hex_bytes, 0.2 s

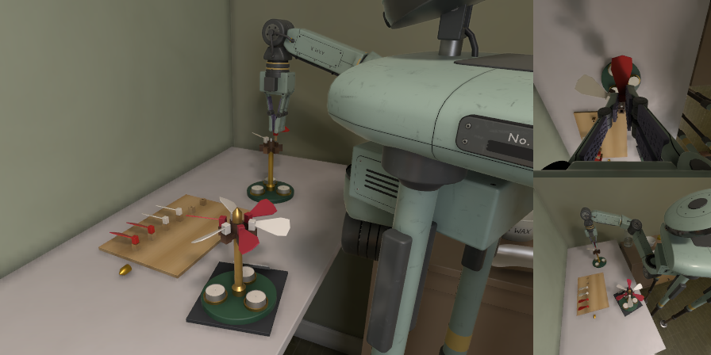R 29 302 1097, -1 100 -6, 87 -2 -49, 10. Base. Camera 1362, 0 39 92, 100 -1 0

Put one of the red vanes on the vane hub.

8027FF81A81F7FE81FF39800800800
